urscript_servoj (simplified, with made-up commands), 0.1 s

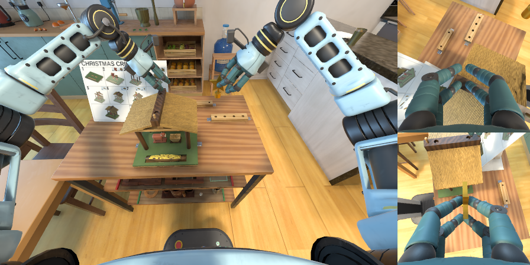R joints 85 38 -56 87 101 -93 59, 529 -101 296, 9 53 -84, 99 -15 2, 2, tips 19 -7 131, 19 12 131, -19 4 130, -19 -6 130. L joints 95 37 -75 74 -77 79 -116, 604 115 267, 22 -49 -84, -91 -42 1, 5, tips 19 10 131, 19 -11 131, -19 -12 131, -19 11 131. Torso joints 644. Base. Head -2 50. Camera 132 -3 540, 64 -2 -77, -3 -100 0
right: servoj([1.4916, 0.6621, -0.9761, 1.5123, 1.7680, -1.6185, 1.0353])
right: rq_move(250)
right: set_thumb([0.019, -0.007, 0.131])
right: set_index([0.019, 0.012, 0.131])
right: set_middle([-0.019, 0.004, 0.130])
right: set_ring([-0.019, -0.006, 0.130])
left: servoj([1.6510, 0.6408, -1.3025, 1.2937, -1.3367, 1.3804, -2.0303])
left: rq_move(243)
left: set_thumb([0.019, 0.010, 0.131])
left: set_index([0.019, -0.011, 0.131])
left: set_middle([-0.019, -0.012, 0.131])
left: set_ring([-0.019, 0.011, 0.131])
set_torso([0.644])
set_base([0.000, 0.000, 0.0000])
set_head([-0.0335, 0.8737])

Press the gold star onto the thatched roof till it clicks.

right: servoj([1.5303, 0.5480, -0.9871, 1.5490, 1.7532, -1.6058, 1.1437])
right: rq_move(255)
right: set_thumb([0.019, 0.008, 0.123])
right: set_index([0.019, -0.011, 0.119])
right: set_middle([-0.019, -0.015, 0.118])
right: set_ring([-0.019, 0.014, 0.119])
left: servoj([1.6326, 0.6467, -1.3074, 1.3066, -1.3484, 1.3563, -2.0322])
left: set_thumb([0.019, 0.011, 0.131])
left: set_middle([-0.019, -0.012, 0.130])
